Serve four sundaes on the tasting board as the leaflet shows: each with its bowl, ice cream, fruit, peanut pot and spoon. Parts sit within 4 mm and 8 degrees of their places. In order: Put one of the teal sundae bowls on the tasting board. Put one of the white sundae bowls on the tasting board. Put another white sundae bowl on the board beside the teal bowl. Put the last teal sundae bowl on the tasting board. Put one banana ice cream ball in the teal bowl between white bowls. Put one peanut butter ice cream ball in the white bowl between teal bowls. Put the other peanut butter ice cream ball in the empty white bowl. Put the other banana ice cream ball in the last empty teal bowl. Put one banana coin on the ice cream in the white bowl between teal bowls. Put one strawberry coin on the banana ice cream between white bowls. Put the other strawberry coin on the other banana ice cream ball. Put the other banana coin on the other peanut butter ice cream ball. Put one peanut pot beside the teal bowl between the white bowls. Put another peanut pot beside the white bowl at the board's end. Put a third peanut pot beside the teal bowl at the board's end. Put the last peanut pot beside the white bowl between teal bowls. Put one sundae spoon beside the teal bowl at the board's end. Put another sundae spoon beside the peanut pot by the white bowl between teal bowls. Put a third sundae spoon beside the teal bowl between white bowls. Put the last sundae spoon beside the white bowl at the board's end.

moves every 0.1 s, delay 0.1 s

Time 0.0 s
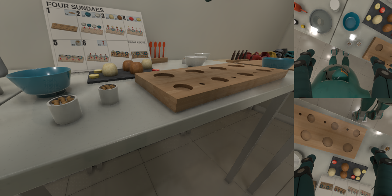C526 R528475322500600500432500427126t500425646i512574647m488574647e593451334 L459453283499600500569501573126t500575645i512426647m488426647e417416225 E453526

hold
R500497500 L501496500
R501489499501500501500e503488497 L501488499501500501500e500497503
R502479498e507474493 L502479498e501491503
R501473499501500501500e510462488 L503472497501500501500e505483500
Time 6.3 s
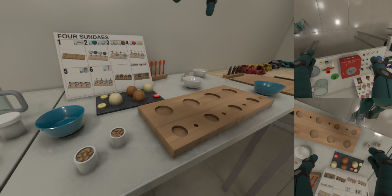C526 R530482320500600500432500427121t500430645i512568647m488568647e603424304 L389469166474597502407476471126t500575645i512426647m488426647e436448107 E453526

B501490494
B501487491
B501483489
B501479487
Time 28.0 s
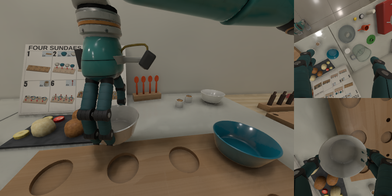C522 R484532297500600500495500400091t500443645i512551646m488551647e560484296 L375471254482597518410476537126t500575645i512426647m488426647e373449179 E493522

R457496470499490500500
R460498471499491500500
R469508477500493501500
R480517485501496501500
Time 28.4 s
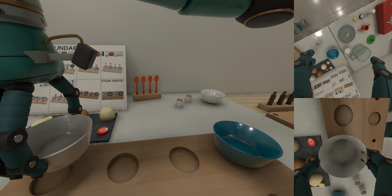C522 R466532284501600499509499400091t500443645i512551646m488551647e541482293 L375471254482597519410476537126t500575645i512426647m488426647e373449179 E493522

R492513493500498500500
hold
R500500500500500501500
hold
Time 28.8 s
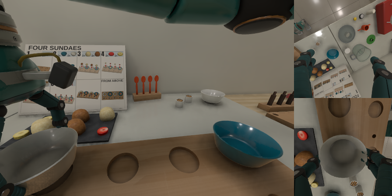C522 R462536282500600500512500401091t500443645i512551646m488551647e536484291 L375470254482597519410476537126t500575645i512426647m488426647e373449178 E493522

hold
R500502501
R501505502499500500500
R501507501
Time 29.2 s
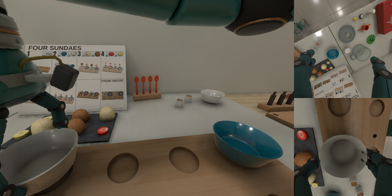C522 R462537282500600500511500401091t500443645i512551646m488551647e536485291 L375470254482597519410476537126t500575645i512426647m488426647e373449178 E493522

R501507501
R500506500
R500506500
hold
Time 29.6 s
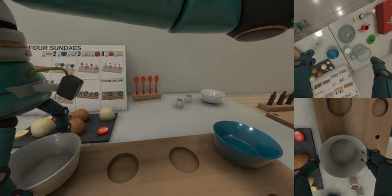C522 R463541282500600499511499401091t500443645i512551646m488551647e537487291 L375470254482597519410476537126t500575645i512426647m488426647e373449178 E493522

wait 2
R500500500t500508501i500494500m500494500
Rt500503500i500498500m500498500
Rt500499500i500501500m500501500
Rt500498500i500502500m500502500
Rt500497500i500503500m500503500
Rt500496500i500504500m500504500
Rt500490500i500511500m500511500
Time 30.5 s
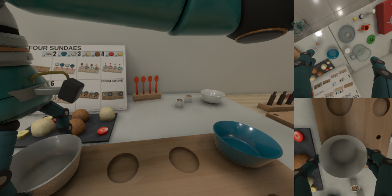C522 R463541282500600499511499401097t500440645i512554646m488554646e537487291 L375471254482597519410476537126t500575645i512426647m488426647e373449178 E493522

Rt500494500
Rt500498501i500507500
Ri500502500
hold
hold
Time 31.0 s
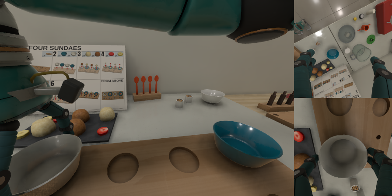C522 R463541282500600499511499401112t500435646i512564647m488564646e537487291 L375470254482597519410476537126t500575645i512426647m488426647e373449178 E493522

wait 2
R500495500t500496500i500504500m500504500
R500488500
R501482501
R504479503500501500500
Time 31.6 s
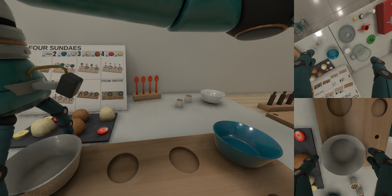C522 R463538282500600499511499401118t500432646i512567646m488567646e537485291 L375470254482597519410476537126t500575645i512426647m488426647e373449178 E493522

R515472511500505502500
R526468520500510504500
R534471525499512505500
R538477528499512505500
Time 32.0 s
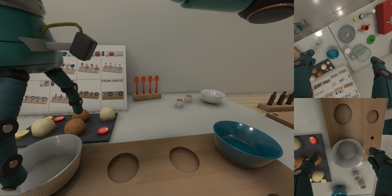C522 R471525288496600500501500400120t500431646i512568646m488568646e549479295 L375471254482597519410476537126t500575645i512426647m488426647e373449178 E493522

R540484530500512505500
R541489531501513505500
R542495531501514505500
R543498532501513505500
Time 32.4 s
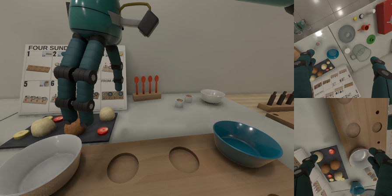C522 R488518302487599502482499402120t500431646i512568646m488568646e571479296 L375471254482597519410476537126t500575645i512426647m488426647e373449178 E493522

R543500532501512504500e544508493
R543500532501512504500
R543501531502513504500
R542500531502513504500
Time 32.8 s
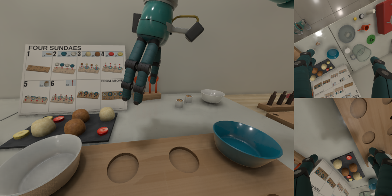C522 R507518316481598506463499407120t500431646i512568646m488568646e590481292 L375470254482597519410476537126t500575645i512426647m488426647e373449178 E493522

R542500531502512504500
R543500532503512504500
R543501532503513504500
R543501532503513504500
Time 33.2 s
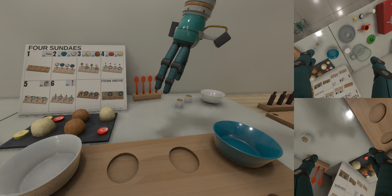C522 R526518330477596514446499416120t500431646i512568646m488568646e604482286 L375470254482597519410476537126t500575645i512426647m488426647e373449178 E493522

R543500532504512504500
R543500531504512503500
R543500531504512503500
R542500531504513503500
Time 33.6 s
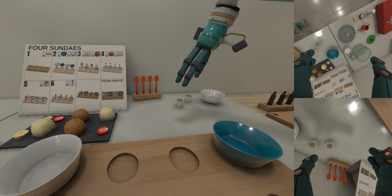C522 R545518344475594523431499428120t500431646i512568646m488568646e613482280 L375470254482597519410476537126t500575645i512426647m488426647e373449178 E493522

R542502531504513503500
R542504531504513503500
R542509531505513503500
R540513530505513503500
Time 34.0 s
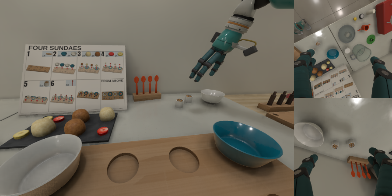C522 R564520358475591534418499442120t500431646i512568646m488568646e617483277 L375470254482597519410476537126t500575645i512426647m488426647e373449178 E493522

R538521528505513502500
R534527526505512501500
R527530520504510501500
R518528513503507501500
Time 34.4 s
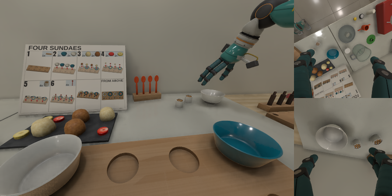C522 R580530371480588544409499459120t500431646i512568646m488568646e618488276 L375470254482597519410476537126t500575645i512426647m488426647e373449178 E493522

R509517506
R502505502501501500500
hold
hold
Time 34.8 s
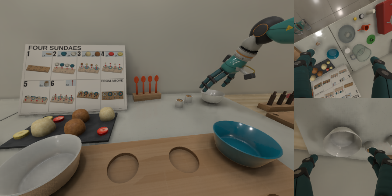C522 R583535373481587546407500463120t500431646i512568646m488568646e617490275 L375470254482597519410476537126t500575645i512426647m488426647e373449178 E493522

R500511499
R500520499
R500520500
R500514500
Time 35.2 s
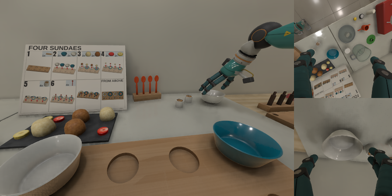C522 R583541373481587546407500463120t500431646i512568646m488568646e617492275 L375471254482597518410476537126t500575645i512426647m488426647e373449179 E493522

R500511500
R500509500
R500506499
hold
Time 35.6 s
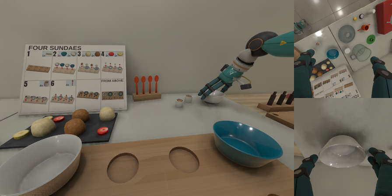C522 R583546373481587547407500463120t500431646i512568646m488568646e617494275 L375470254482597519410476537126t500575645i512426647m488426647e373449178 E493522

R500500500
hold
Rt500505500i500495500m500495500
Rt500506500
Ri500495500m500495500
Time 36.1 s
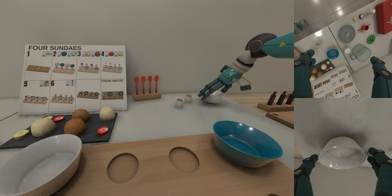C522 R583546373481587547407500463113t500435646i512564647m488564647e617494275 L375470254482597519410476537126t500575645i512426647m488426647e373449178 E493522

Ri500495500m500495500
Rt500502500i500495500m500495500
Ri500495500m500495500
Rt500503500i500495500m500495500
Rt500503500i500495500m500495500
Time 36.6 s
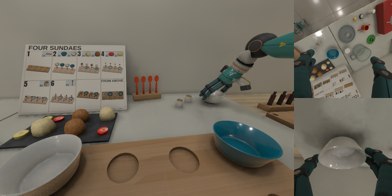C522 R583546373481586547407500463102t500438646i512557647m488557646e617494275 L375470254482597519410476537126t500575645i512426647m488426647e373449178 E493522

Rt500504500i500495500m500495500
Rt500504500i500495500m500495500
Rt500504500i500495500m500494500
Rt500498500i500495500m500499500
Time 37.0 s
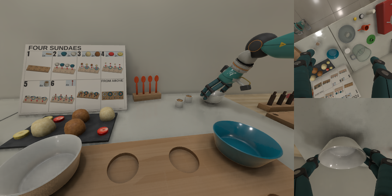C522 R583546373481587547407500463093t500442646i512551646m488553646e617494275 L375470254482597519410476537126t500575645i512426647m488426647e373449178 E493522

Ri500495500
Ri500495500
R500498500t500506500i500499500m500497500
R500492500t500511500i500497500m500494500
R500485500t500514501i500495501m500492501
R500478500t500511501i500492501m500491501
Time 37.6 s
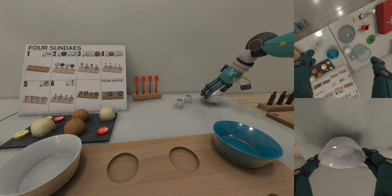C522 R583543373481587547407500463091t500443645i512550646m488553646e617493275 L375470254482597518410476537126t500575645i512426647m488426647e373449178 E493522

R500475500t500509501m500490501
R500483500i500491500
R500495500
hold
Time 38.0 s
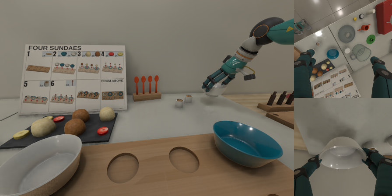C522 R583536373481587547407500463091t500444646i512550647m488553647e618490275 L375470254482597519410476537126t500575645i512426647m488426647e373449178 E493522

hold
R494483492500493500500
R487468482500485499500
R482464475500482500500
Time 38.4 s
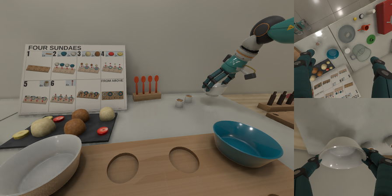C522 R582533372479587545409500459091t500443646i512549647m488553647e619489274 L375470254482597518410476537126t500575645i512426647m488426647e373449178 E493522

R479470471499482500500
R479479470499482500500
R479487470499482500500
R477494469499482500500
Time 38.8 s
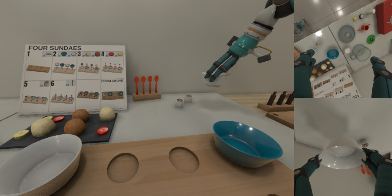C522 R572519358467587537425500433091t500443646i512549647m488553647e625483270 L375470254482597519410476537126t500575645i512426647m488426647e373449178 E493522

R475496467500481500500
R474498464500481501500
R473499463499482501500
R472501462499482500500
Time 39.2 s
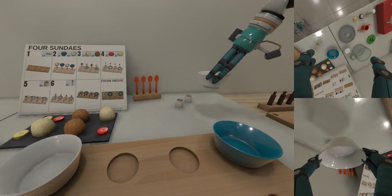C522 R561518342458586527447500415091t500443646i512549647m488553647e627483266 L375470254482597519410476537126t500575645i512426647m488426647e373449178 E493522

R472500463499481500500
R472499463499481500500
R472500462500482500500
R472500463500482500500
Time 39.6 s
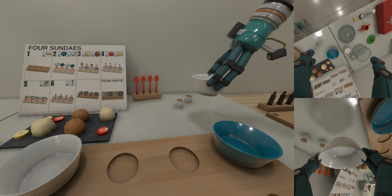C522 R548518325452587514473500404091t500443646i512549647m488553647e628484266 L375470254482597519410476537126t500575645i512426647m488426647e373449178 E493522

R473500464499481501500
R474501466499481501500
R475504467499482500500
R475507467499482500500
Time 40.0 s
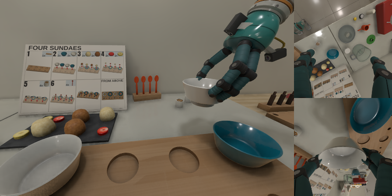C522 R537519309450587500501500400091t500443646i512549647m488553647e625487269 L375470254482597518410476537126t500575645i512426647m488426647e373449178 E493522

R476511468500483500500
R477519469500483500500
R479527472500483500500
R485532480499487500500
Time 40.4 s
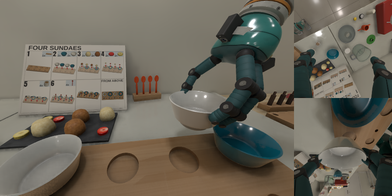C522 R526526295452587486527500404091t500443646i512549647m488553647e619493273 L375470254482597519410476537126t500575645i512426647m488426647e373449179 E493522

R492531489499493500500
R497519496500497500500
R499506499
hold
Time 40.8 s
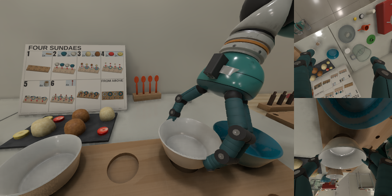C522 R523536291454587481537499407091t500443646i512549647m488553647e617498273 L375470254482597518410476537126t500575645i512426647m488426647e373449178 E493522

hold
R501502500500500501500
R501505500
R501507500500500501500
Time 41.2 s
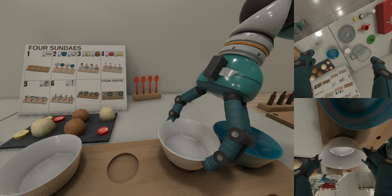C522 R523537291453586481537500407091t500443646i512549647m488553647e618499272 L375470254482597519410476537126t500575645i512426647m488426647e373449178 E493522

R500507499
R500507499
R500506500
R500504500
